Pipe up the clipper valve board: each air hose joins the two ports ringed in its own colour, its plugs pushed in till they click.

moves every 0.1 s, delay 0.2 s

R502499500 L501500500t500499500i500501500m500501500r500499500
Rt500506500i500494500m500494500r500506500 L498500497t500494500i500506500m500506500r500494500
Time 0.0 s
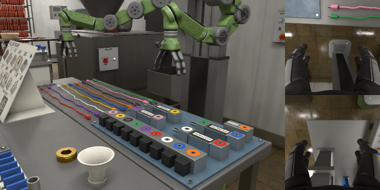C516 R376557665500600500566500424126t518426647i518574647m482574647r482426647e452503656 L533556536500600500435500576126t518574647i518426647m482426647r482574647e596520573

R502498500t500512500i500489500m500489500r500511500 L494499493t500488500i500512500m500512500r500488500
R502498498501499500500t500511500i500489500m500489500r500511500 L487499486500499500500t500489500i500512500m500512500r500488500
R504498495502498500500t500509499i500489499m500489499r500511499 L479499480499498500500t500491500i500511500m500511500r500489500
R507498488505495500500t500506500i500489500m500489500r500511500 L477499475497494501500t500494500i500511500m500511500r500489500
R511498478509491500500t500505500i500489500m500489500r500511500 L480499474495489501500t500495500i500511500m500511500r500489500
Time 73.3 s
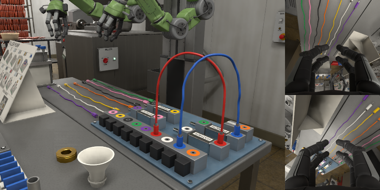C516 R405519543500596473525526593018t518483646i518517646m482517647r482482646e460494603 L465519519463593509448487415018t518517647i518483646m482483647r482517647e540509545

R505526536517513518500 L515526491490504485500
R504526535518513518500 L514526490489504485500
R503527535518513518500 L514526491489505485500
R504528534518513518500 L514526490489505485500
R505529533518513518500 L514527490489504485500
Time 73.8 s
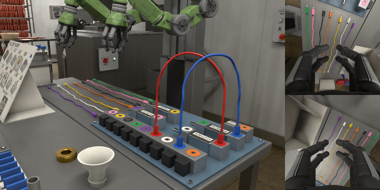C516 R405531562468595504541510591018t518483646i518517646m482517647r482482646e475505611 L473533513489599493439488422018t518517647i518483646m482483647r482517647e542506547

R505529533518513519500 L514527491489504485500
R504529533518513519500 L514527491489504485500
R504529534518513518500 L514527491490505485500
R504530533517513518500 L514528491490505485500
R504530532517513518500 L514527491489504486500
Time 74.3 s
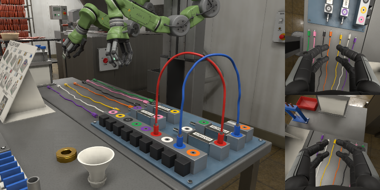C516 R406546580445572542560499580018t518483646i518517646m482517647r482482646e484514617 L481547507515596475430492429018t518517647i518483646m482483647r482517647e541508548

R504527529516512517500 L512525492490504487500
R503524526514510514500 L511522493492504488500
R503518519510507510500 L508516495494503491500
R502511512506505507500e498504497 L506510497496501495500e499495501
R502505506 L503504500498501498500
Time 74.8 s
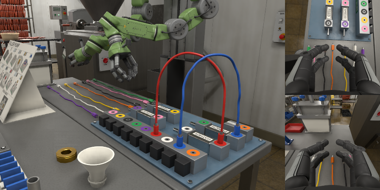C516 R407559596440539569575499566018t518483646i518517646m482517647r482482646e484520617 L487560502534584459424500435018t518517647i518483646m482483647r482517647e540511549

L502501501
R501499501500500500500
hold
hold
hold
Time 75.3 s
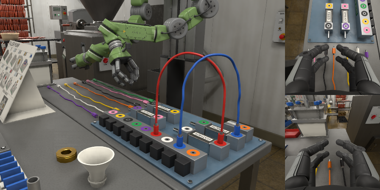C516 R408561598440534573577500563018t518483646i518517646m482517647r482482646e484520617 L488562502537582456423500436018t518517647i518483646m482483647r482517647e540510549

hold
hold
R501500500 L501501500
hold
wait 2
R500507498 L501500499
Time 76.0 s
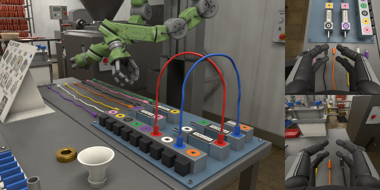C516 R408561598440534573577500563018t518483646i518517646m482517647r482482646e484520616 L488562501536582456423500436018t518517647i518483646m482483647r482517647e540510549

R500516496 L502502497
R501530493500499500500 L503503494499499500500
R501539490500498500500 L503504492
R500539490 L503504492
R500533493499498500500 L502503494
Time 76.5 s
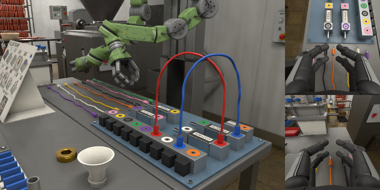C516 R408570596440534572577500564018t518483646i518517646m482517647r482482646e481523612 L489563500537582456423500436018t518517647i518483646m482483647r482517647e540511549

R501523496 L502502497
R502514499
R501507500
R501504501
hold
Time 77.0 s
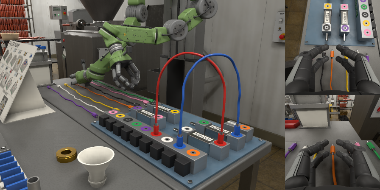C516 R407584593438534571576500565018t518483646i518517646m482517647r482482646e479524607 L490565497537582456423500436018t518517647i518483646m482483647r482517647e540511548

hold
hold
Rt500505500i500495500m500495500r500505500
hold
Rt500505500i500495500m500495500
Rt500505500i500495500m500494500r500505500
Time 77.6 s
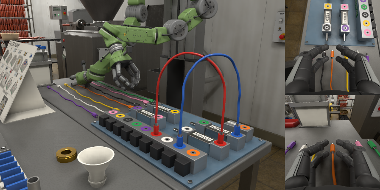C516 R407584593438534571576500565014t518485647i518515647m482516647r482484647e479524607 L489565497537582456423500436018t518517647i518483646m482483647r482517647e540511549

R500500501t500505500i500495500m500494500r500505500
Rt500505500i500495500m500494500r500505500
Rt500505500i500495500m500499499r500500499
Rt500505500i500495500r500500499
Rt500505500i500494500
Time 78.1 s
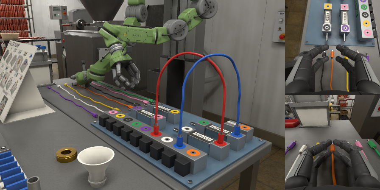C516 R407584593438534571576500565000t518493647i518508647m482510648r482489647e479524607 L490565497537582456423500436018t518517647i518483646m482483647r482517647e540511549

Rt500506499i500493499
Rt500505497i500492496m500493497r500506498
Rt500519489i500472483m500474486r500525487
Rt500524484i500465475m500466479r500533480
Rt500537471i500450454m500452459r500548460
Rt500540465i500447444m500448449r500552450
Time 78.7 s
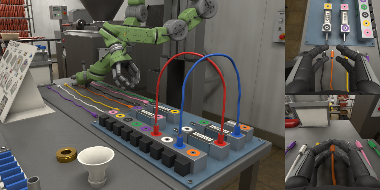C516 R407584593438534571576500565000t518498645i518506647m482509646r482490646e479524607 L489565497537582456423500436018t518517647i518483646m482483647r482517647e540511548

Rr500552451
Ri500447445
Rt500538468i500447445
Rt500538468
hold
R501498501498500498500
R501496501496500496500 L500502501
R500492502491500492500 L500504501499500499500
R499488503486500488500 L500507501497500498500
R499485503482500485500 L500509502497500498500
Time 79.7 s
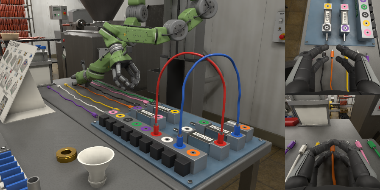C516 R407583593440539570576500566000t518498645i518506647m482509646r482490646e480524610 L489565497537582456423500436018t518517647i518483646m482483647r482517647e539512548

R498485503481500484500 L500510502497500498500
R498485503481500484500 L500511502496501497500
R499487502483500486500 L500512502494501495500
R499490501487500489500 L499513502491500492500
R500494501493500494500 L498515503486500489500
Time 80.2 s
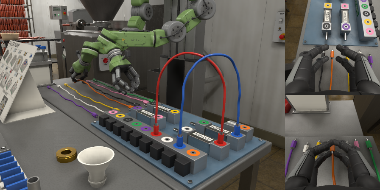C516 R407577594456574551575500566000t518498645i518506647m482509646r482490646e484522621 L489570498541577450423500436018t518517647i518483646m482483647r482517647e537514549

R500497501497501497500 L497517505482500486500
L497517505480500485500
L497516505482500486500
L498515504486501488500
L499512503491501492500
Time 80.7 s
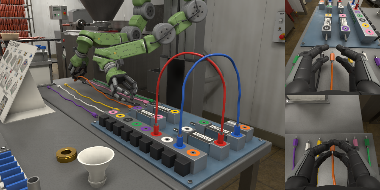C516 R407575594463582543576500565000t518498645i518506647m482509646r482490646e484521621 L488579499557544431423500436018t518517647i518483646m482483647r482517647e520516550

L501510501496500497500
L502508500499500500500
L502505500
L501503500
Lm500501500
